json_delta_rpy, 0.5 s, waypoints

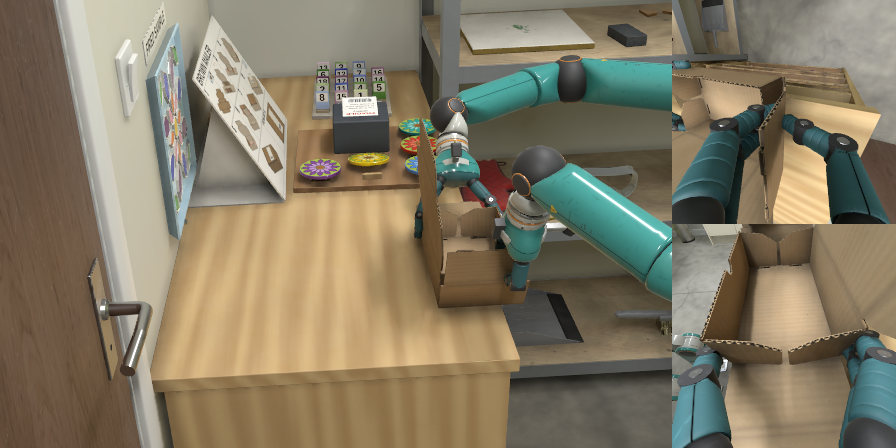R 605 -118 30, 1 82 -57, 100 -1 1, 126, tips 0 -73 146, 12 74 145, -12 74 146. L 567 122 75, 5 -39 -92, 1 92 -39, 0, tips 0 5 141, 12 -9 145, -12 -9 145. Base. Camera 820 1253 801, 0 -88 -48, -100 2 -4

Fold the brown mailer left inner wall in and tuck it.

{"right": {"position": {"x": 0.6, "y": 0.0, "z": -1.6}, "rotation": {"roll": 0.0, "pitch": -0.3, "yaw": 0.5}, "grip": 0.92, "thumb": {"thumb_x": 0.0, "thumb_y": 25.3, "thumb_z": 6.7}, "index": {"index_x": 0.0, "index_y": -18.9, "index_z": 5.5}, "middle": {"middle_x": 0.0, "middle_y": -26.0, "middle_z": 6.0}}, "left": {"position": {"x": 0.2, "y": -21.1, "z": 8.6}, "rotation": {"roll": 14.1, "pitch": 0.5, "yaw": 0.5}, "thumb": {"thumb_x": 0.0, "thumb_y": -12.8, "thumb_z": -6.3}, "index": {"index_x": 0.0, "index_y": 13.5, "index_z": -5.6}, "middle": {"middle_x": 0.0, "middle_y": 12.0, "middle_z": -5.4}}, "base": {"forward": 0.0, "left": -0.1, "turn_left": 0.0}}
